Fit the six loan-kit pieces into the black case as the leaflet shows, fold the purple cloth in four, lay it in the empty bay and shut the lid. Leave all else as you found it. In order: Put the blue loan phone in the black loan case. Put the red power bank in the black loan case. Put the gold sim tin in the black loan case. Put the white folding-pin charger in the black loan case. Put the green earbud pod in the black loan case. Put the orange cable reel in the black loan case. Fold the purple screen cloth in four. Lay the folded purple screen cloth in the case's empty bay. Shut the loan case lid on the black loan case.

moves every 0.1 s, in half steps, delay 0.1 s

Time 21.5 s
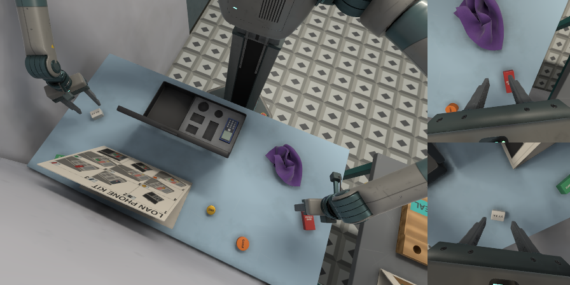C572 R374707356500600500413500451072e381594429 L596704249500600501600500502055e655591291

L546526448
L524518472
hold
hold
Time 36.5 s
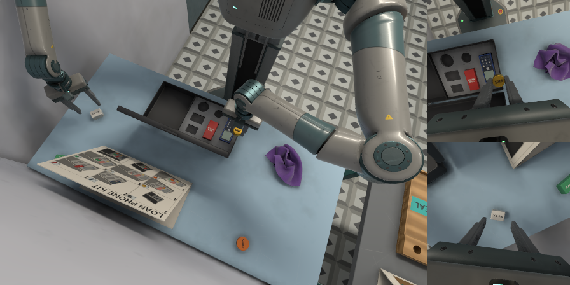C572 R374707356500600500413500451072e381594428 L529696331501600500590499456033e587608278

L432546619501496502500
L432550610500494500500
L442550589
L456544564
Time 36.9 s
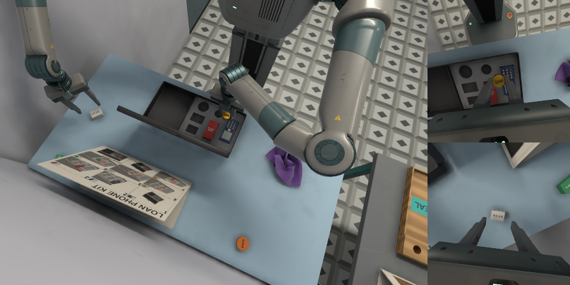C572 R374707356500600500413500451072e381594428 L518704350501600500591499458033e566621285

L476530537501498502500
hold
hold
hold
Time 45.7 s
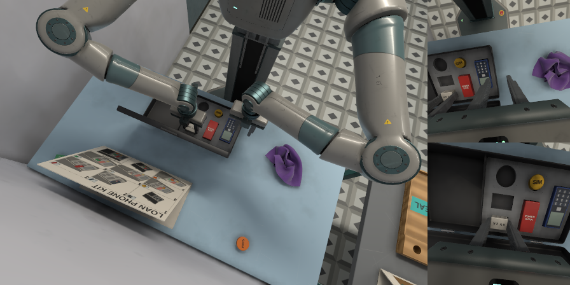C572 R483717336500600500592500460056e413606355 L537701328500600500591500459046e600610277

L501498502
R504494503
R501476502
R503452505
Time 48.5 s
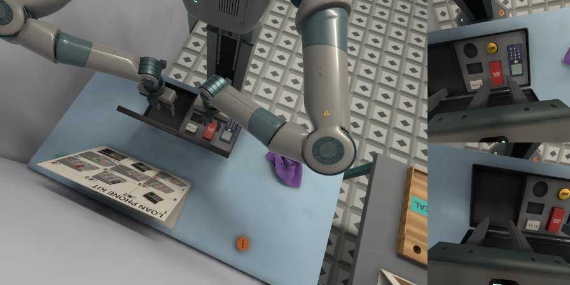C572 R456704351500600500591500459056e380599361 L505701333500600500591500459046e568610282

hold
R504498503
hold
hold
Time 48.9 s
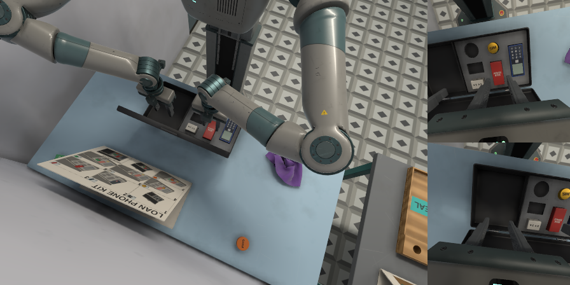C572 R456704351500600500591500459056e380599361 L505701334500600500591500459046e568610282

hold
R499474503500504500540 L522494489500504500528
R498446501500510500540 L547490477500508500500
R492406497500516500540 L580488454500514500500
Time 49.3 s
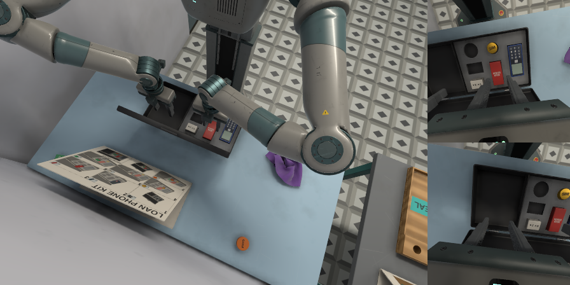C572 R455701351500600500591500458089e380597362 L507700332500600500590500457075e571609282

R487380495500520500513 L601488434500518500500
R474364493500524500500e467390537 L612490415500520500500e656442519
R459360489500526500500 L611490405500520500500e657438529
R442366482500526500500 L604492395500516500500e644444538
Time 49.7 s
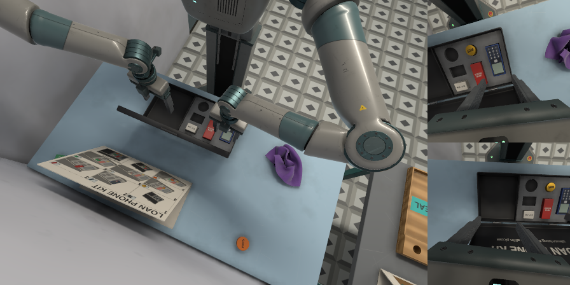C572 R452681349500600500585500447102e375582367 L524699320500600500586500448074e594601284

R424376477500526500500 L596494388499514498500e630450541
R405394471500526500500 L585496380499510498500e607460541
R391412465500528500500 L576496373e585464536
R377436458501530502500 L564498368
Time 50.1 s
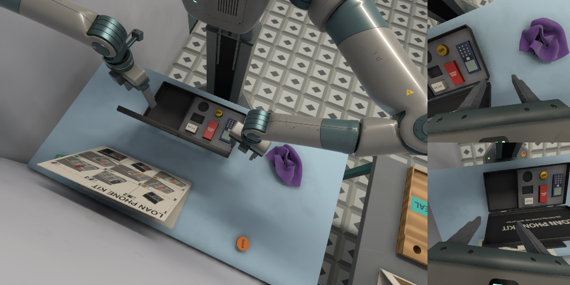C572 R438663345500600499576499435102e366568382 L538698301500600501582500443074e614593291

R370456455503530501500 L552500362497496499500
R364478451501530502500 L542502359497492499500
R361498448500532500500e470512562 L530502353498486501500
R362514448500532500500 L518504352498480501500
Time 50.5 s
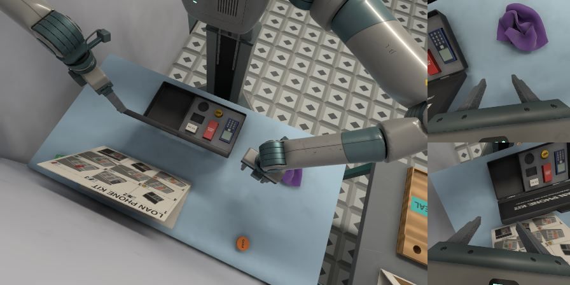C572 R417658337501600500564500423102e360567396 L546699278500600500584500445074e619591294

R362528448499532503500 L508506353498476501500
R368540449499534503500 L497510354497472499500e438508468
R370550448499534503500 L485510353497468499500
R373558447499536503500 L475512354497464499500
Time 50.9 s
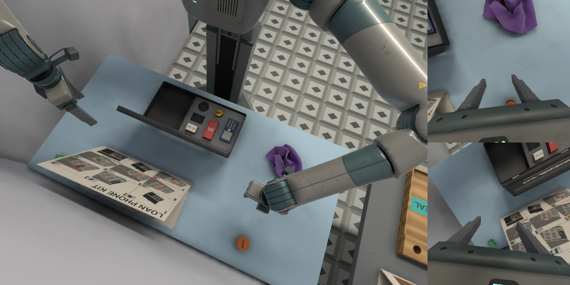C572 R396663328501600500548500412102e357572401 L546700254500600501591501458074e612592290

R378564447499536503500e501540479 L467514356497460499500
R381570445499538503500e505540471 L459520362497458499500
R386576445499538503500e510544462 L451524370497456499500
R388582446499538503500e514552453 L455532395497462499500
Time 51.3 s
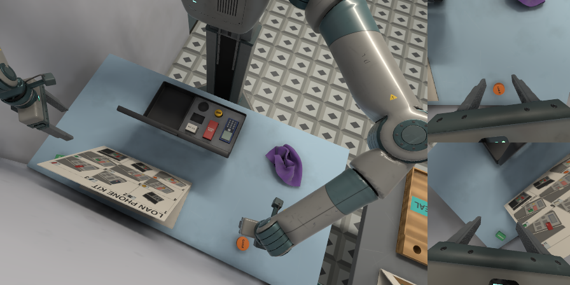C572 R376674319501600501529500404102e357578398 L540703231500600501598500480074e595597284

R393588446499540503500e520556446 L463532425497470499500
R398592448499540503500 L477524458497480499500
R405596449497540504500
R413602450497540504500
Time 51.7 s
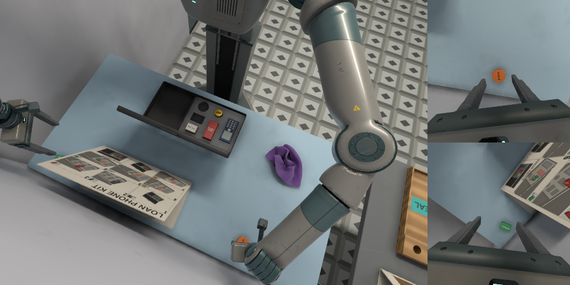C572 R359688311501600501507501400102e360587389 L535708221500600501600500493074e582603282

R423606453497540504500
R443600466499534503500
R463584476499526503500 L501498502
R483554488499516503500
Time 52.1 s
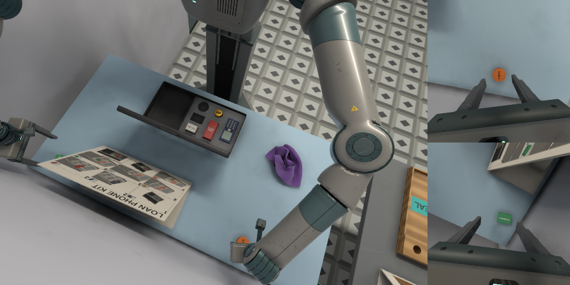C572 R347704304501600501488501401102e366601380 L535708221500600500600500494074e582603282

R496528496
hold
hold
R503498501498500501500
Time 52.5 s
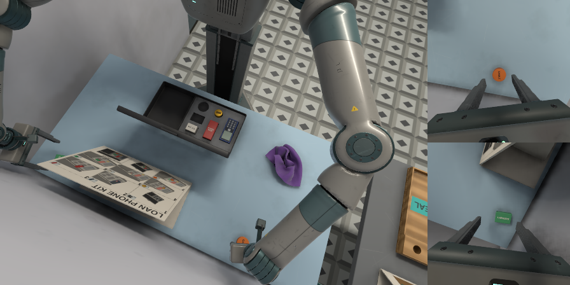C572 R347708303500600501484501401102e368603378 L535708221500600500600500494074e582603282

hold
R501498502
R502506504
R504520503
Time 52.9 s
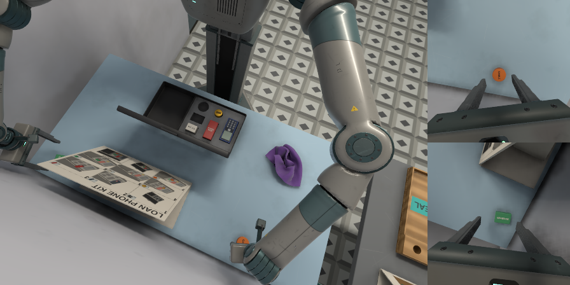C572 R347708303500600500484500401102e367603378 L535708221501600500600499494074e582603282

R504538503
R504552500
R504556500
R504552503
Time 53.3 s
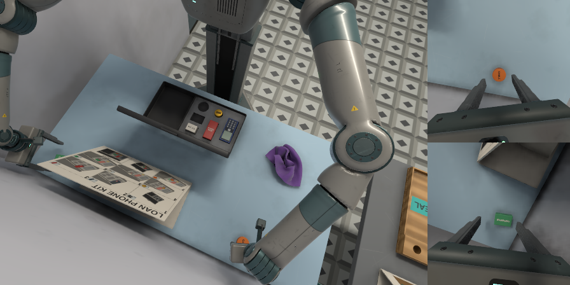C572 R347715303500600500484500401102e370609376 L535708221501600500600499494074e582603282

R504538503
hold
hold
hold
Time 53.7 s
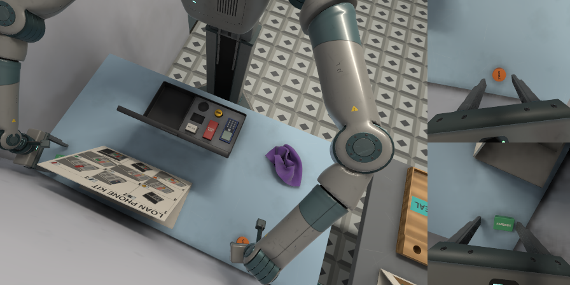C572 R347720303500600500484500401102e372612375 L535708221501600500600499494074e582603282

hold
R501498502500502500460
R501498502500502500460
R502498504500500500460
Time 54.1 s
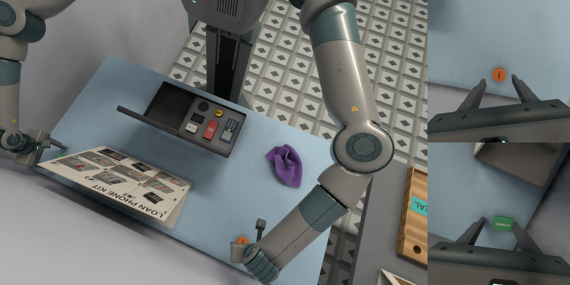C572 R347720303500600500484500401062e372613375 L535708221500600500600500494074e582603282

R502496504500500500460
R502496504500500500490
R501496502500500500490
R501496502500500500490
hold
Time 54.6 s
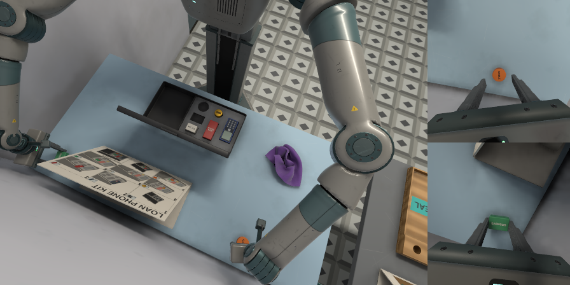C572 R347720303500600500484500401055e372613375 L535708221501600500600499494074e582603282

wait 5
R502496504
hold
hold
R502472504
R504444503498498501500
R512406505498490501500
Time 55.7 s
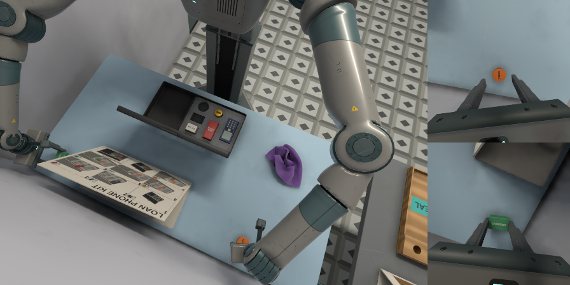C572 R347719303500600500484500401055e370610376 L535708221501600500600499494074e582603282

R524382513500482500500e466414530
R541368520502474499500
R557366525502472499500
R571374532502470499500
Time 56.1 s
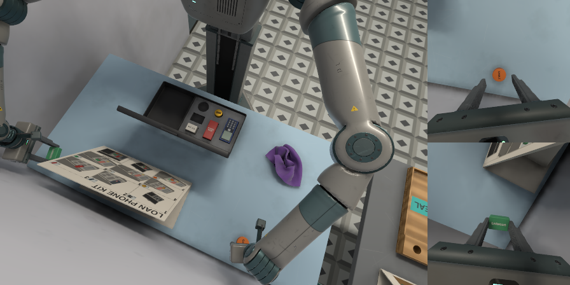C572 R351701305499600500493499400055e364595383 L535708221501600500600499494074e582603282

R582380535501472497500
R593390539501472497500
R601396542501472497500
R607404545502470499500e493438526
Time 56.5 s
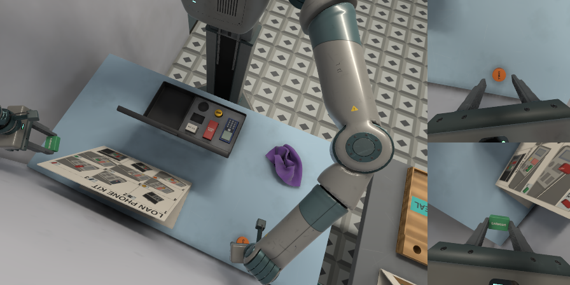C572 R364682310500600499509499400055e359583392 L535708221501600500600499494074e582603282

R613410547502470499500
R619418546502470499500
R621424547502472499500
R626432547502472499500
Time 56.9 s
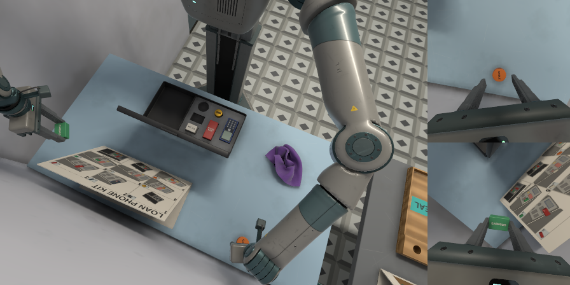C572 R381668317499600499525499403055e359574396 L535708221501600500600499494074e582603282

R629438548502472499500
R631448549501472497500e516464479
R636454549501472497500
R638464550501472497500
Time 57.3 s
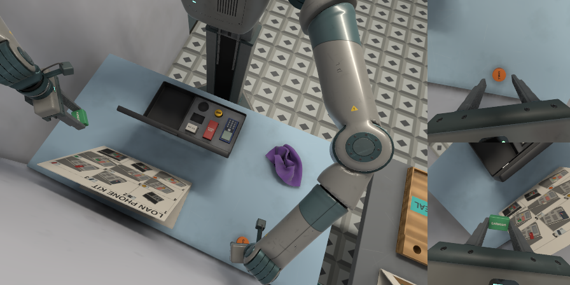C572 R402659324499600499540499408055e360567395 L535708221501600500600499494074e582603282

R640470549502472499500
R640480549502474499500e540476436
R642488548502474499500e546478426
R642500548502474499500e551482419
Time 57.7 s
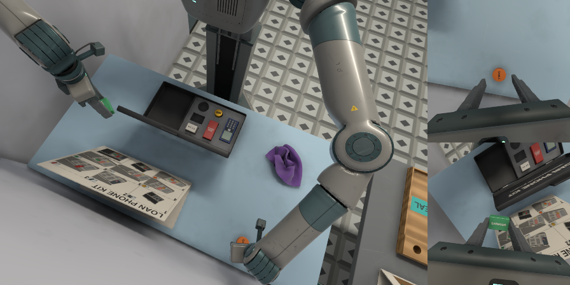C572 R424654331499600499553500415055e365563386 L535708221500600500600500494074e582603282

R642510548501472497500e560492410
R641522546501472497500
R638532545501474497500
R635544543501474497500
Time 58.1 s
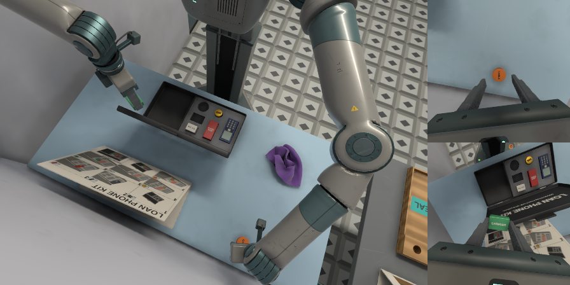C572 R446656338499600500565500424055e376562371 L535708221500600500600500494074e582603282

R630556541501474497500
R623568537501474497500e600550395
R616580536499474498500
R605592533499476498500
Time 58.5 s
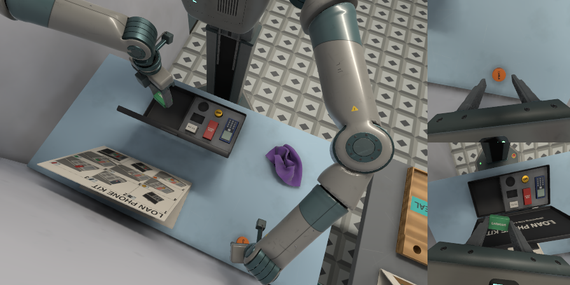C572 R467666344500600500576500434055e391569353 L535708221500600500600500494074e582603282

R596604531499476498500
R582614526499476498500
R569624522500474500500e581608447
R555630517499474498500e569610464
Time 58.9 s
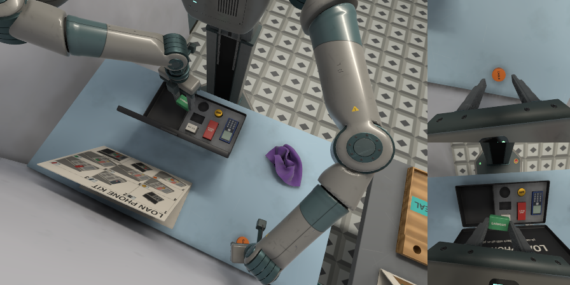C572 R482683348500600500584500445055e406585341 L535708220500600500600500494074e582603282

R540630514499476498500
R525612510499480498500
R512590507497484499500
R504554504498490501500
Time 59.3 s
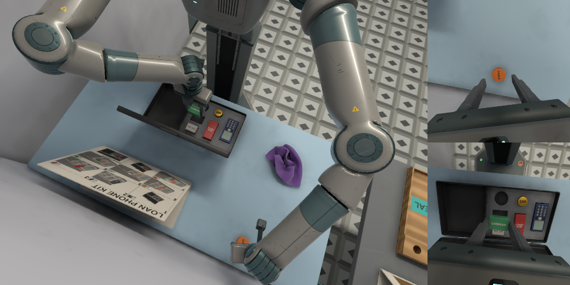C572 R489703350500600501590500457055e414600338 L535708220500600500600500494074e582603282

hold
hold
R499500503
hold
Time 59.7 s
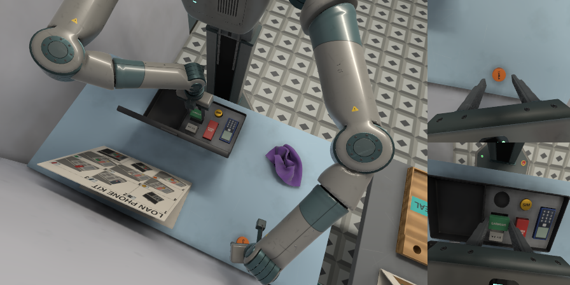C572 R489708350500600500591500460055e415603338 L535708221500600500600500494074e582603282

hold
hold
hold
R497500504
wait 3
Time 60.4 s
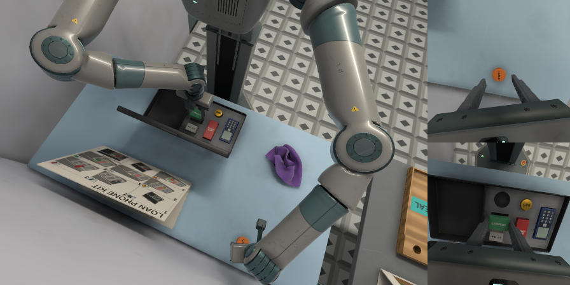C572 R489709350500600500591500460055e415603338 L535708221500600500600500494074e582603282

R498514501 L499512503
R500526500 L499528503
R501536502 L500548504
R501536502 L498556505
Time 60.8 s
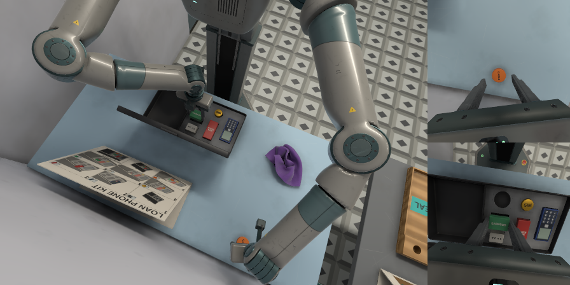C572 R489712350500600500591500460055e415606338 L535712220500600500600500494074e580606282

R499532503 L498554505
R499526503 L498542505
R499516503 L500526504
hold
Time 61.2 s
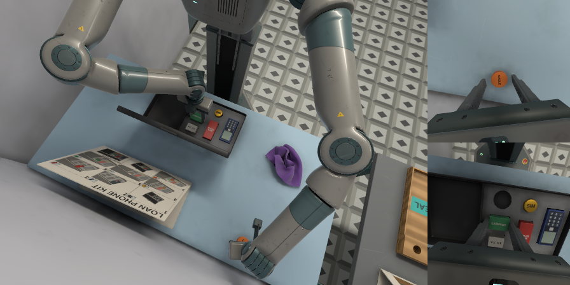C572 R489717350500600500591500460055e415610339 L535720221500600500600500494074e578612283

hold
hold
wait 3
L497494504
hold
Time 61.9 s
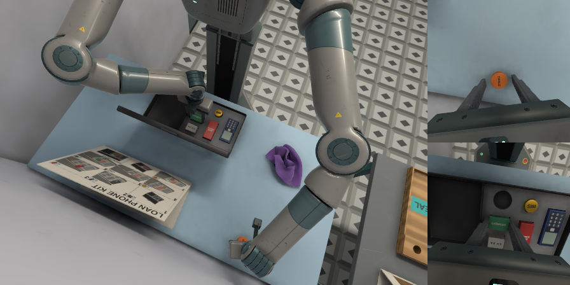C572 R489717350499600500591501460055e416610339 L535721221500600500600500494074e577612283

L497494504
hold
hold
R499500503499500498511 L499496503500500500460
L499496503500500500460
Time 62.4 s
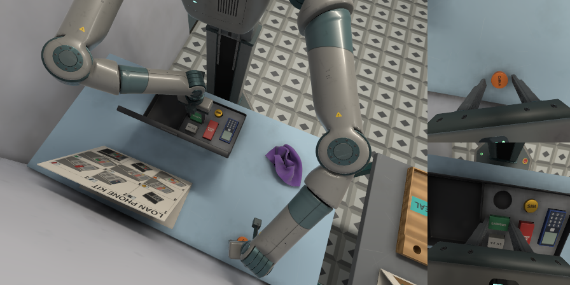C572 R489717350500600500592500460060e416610339 L535720221500600500600500494063e577612283

L499496503500500500460
L498498505500500500490
L498498505500500500490
L500498504500500500490
hold
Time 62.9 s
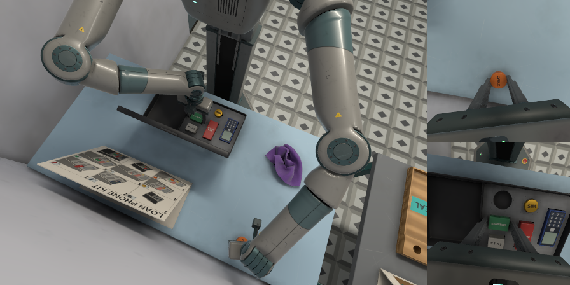C572 R489717350500600500592500460066e415610339 L535720221500600500600500494045e577612283

hold
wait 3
R499474503 L500474504
R498446501e496452493 L504448507500502500500
R494408501 L526424525498510501500
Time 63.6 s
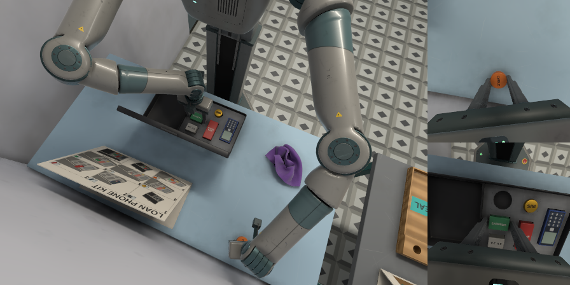C572 R489714349500600500592500460066e415608339 L535718221500600500600500494045e579610283

R487382500 L553418552500520500500
R470368497 L574428582500526500500
R452364493 L582442602503530501500e630440529
R428370486 L575458619503530501500e622450535
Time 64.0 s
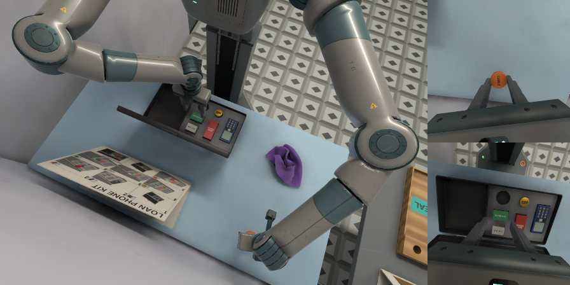C572 R486695349500600499591499460066e410591339 L545706231500600499598500482045e598599285

R413378483 L560468631502528499500
R401388480e407384573 L541476641502526499500
R395396476 L523480645502526499500
R387406475 L504486648503524501500
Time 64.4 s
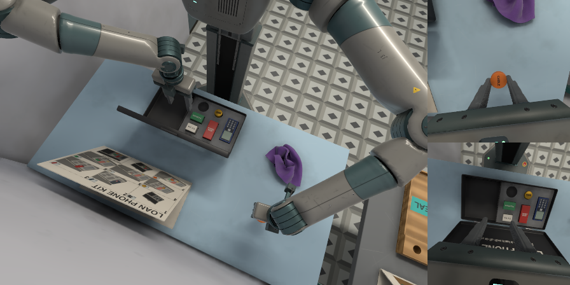C572 R471676345500600500592499460066e394572350 L553702251500600499594499467045e616592292

R379414473 L489490648503524501500
R372426472 L472494646502520499500
R367436470 L460496645502518499500e500502500
R361450468 L449498641502516499500e481506489
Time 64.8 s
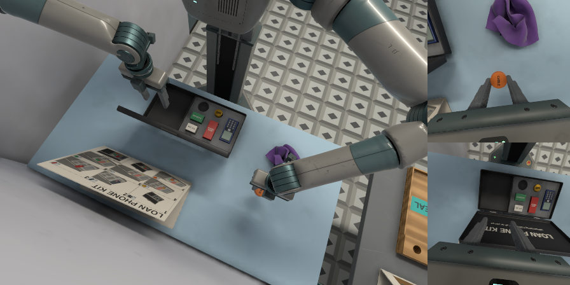C572 R451663340501600500592499460066e378562368 L550701275500600499590499456045e621592295

R359460467 L441498638503514501500e466508481
R356476466 L437500634503512501500e449516474
R356488466 L433502631
R355504465e454518574 L429502631500506500500
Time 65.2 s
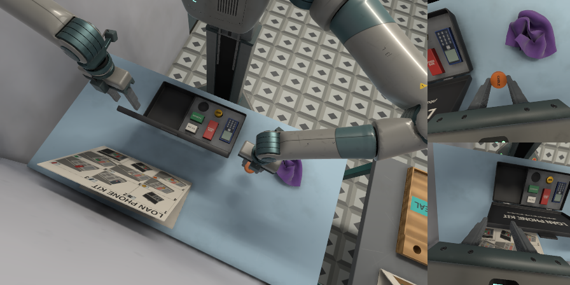C572 R429658335501600500592499460066e366561385 L541701296500600500586500450045e615594292

R357518464e461526562 L425502629500504500500
R360536465e469532546 L423504628
R365552466 L422504626
R374570466 L421506624501498502500
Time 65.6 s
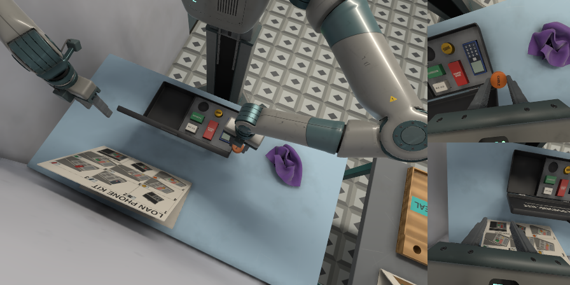C572 R406663329501600500592499460066e360566395 L528702316501600499586499448045e599600286

R382584469 L419506625501496502500
R397600473 L418506623501494502500
R411612477e496564484 L418508623501492502500e344572497
R430626481e503568474 L417508621501490502500
